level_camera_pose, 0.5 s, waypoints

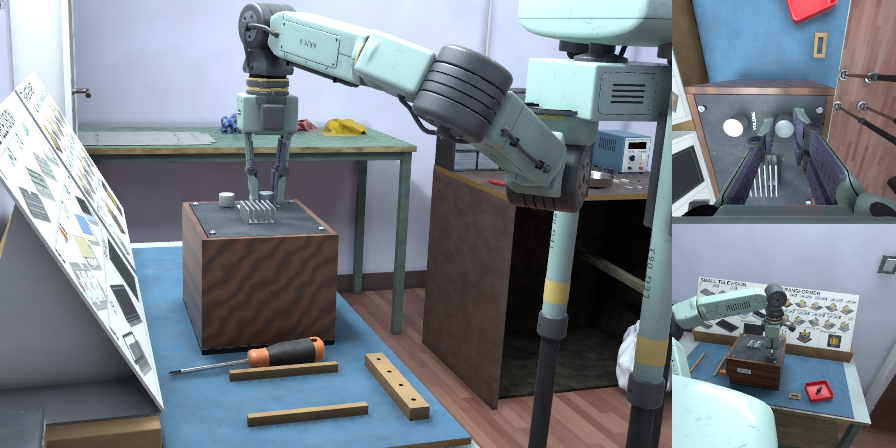R -99 248 1220, 0 100 -1, 96 0 29, 22. Base. Camera 441, 1 24 97, 100 -4 0
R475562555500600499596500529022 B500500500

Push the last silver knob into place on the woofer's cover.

R475565555500600500596500529000
